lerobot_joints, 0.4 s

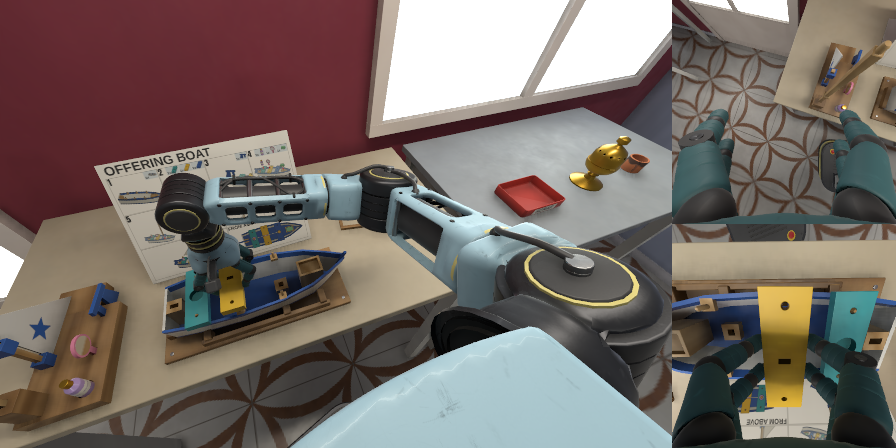R joints 67 19 -73 91 68 -98 -6, 462 -26 123, 0 0 -100, 29 96 0, 37, tips 19 -26 130, 19 28 131, -19 27 131, -19 -26 131. L joints 117 100 -85 123 -95 97 -70, 401 450 355, 44 13 -89, 3 -99 -13, 112, tips 19 66 131, 19 -66 131, -19 -66 131, -19 66 131. Torso joints 770. Base. Camera 116 -44 616, 52 -38 -76, -59 -81 0
{"right_j1.pos": 66.8, "right_j2.pos": 18.5, "right_j3.pos": -73.4, "right_j4.pos": 91.0, "right_j5.pos": 67.9, "right_j6.pos": -98.3, "right_j7.pos": -5.5, "right_grip.pos": 33, "right_thumb_x.pos": 18.6, "right_thumb_y.pos": -25.7, "right_thumb_z.pos": 130.1, "right_index_x.pos": 18.6, "right_index_y.pos": 27.6, "right_index_z.pos": 130.7, "right_middle_x.pos": -18.6, "right_middle_y.pos": 27.1, "right_middle_z.pos": 130.8, "right_ring_x.pos": -18.6, "right_ring_y.pos": -26.3, "right_ring_z.pos": 130.7, "left_j1.pos": 116.8, "left_j2.pos": 100.0, "left_j3.pos": -85.3, "left_j4.pos": 122.9, "left_j5.pos": -94.5, "left_j6.pos": 97.1, "left_j7.pos": -69.6, "left_grip.pos": 100, "left_thumb_x.pos": 18.6, "left_thumb_y.pos": 66.1, "left_thumb_z.pos": 131.0, "left_index_x.pos": 18.6, "left_index_y.pos": -66.1, "left_index_z.pos": 131.0, "left_middle_x.pos": -18.6, "left_middle_y.pos": -66.1, "left_middle_z.pos": 131.0, "left_ring_x.pos": -18.6, "left_ring_y.pos": 66.1, "left_ring_z.pos": 131.0, "t1.pos": 769.5, "forward.pos": 0.0, "left.pos": 0.0, "turn_left.pos": 0.0}

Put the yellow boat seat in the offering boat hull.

{"right_j1.pos": 65.9, "right_j2.pos": 19.3, "right_j3.pos": -74.1, "right_j4.pos": 91.8, "right_j5.pos": 66.8, "right_j6.pos": -97.0, "right_j7.pos": -6.4, "right_grip.pos": 20, "right_thumb_x.pos": 18.6, "right_thumb_y.pos": -0.4, "right_thumb_z.pos": 120.0, "right_index_x.pos": 18.6, "right_index_y.pos": -11.7, "right_index_z.pos": 111.6, "right_middle_x.pos": -18.6, "right_middle_y.pos": -11.6, "right_middle_z.pos": 111.6, "right_ring_x.pos": -18.6, "right_ring_y.pos": 12.0, "right_ring_z.pos": 112.1, "left_j1.pos": 116.8, "left_j2.pos": 100.0, "left_j3.pos": -85.3, "left_j4.pos": 122.9, "left_j5.pos": -94.5, "left_j6.pos": 97.1, "left_j7.pos": -69.6, "left_grip.pos": 100, "left_thumb_x.pos": 18.6, "left_thumb_y.pos": 66.1, "left_thumb_z.pos": 131.0, "left_index_x.pos": 18.6, "left_index_y.pos": -66.1, "left_index_z.pos": 131.0, "left_middle_x.pos": -18.6, "left_middle_y.pos": -66.1, "left_middle_z.pos": 131.0, "left_ring_x.pos": -18.6, "left_ring_y.pos": 66.1, "left_ring_z.pos": 131.0, "t1.pos": 769.6, "forward.pos": 0.0, "left.pos": 0.1, "turn_left.pos": 0.0}
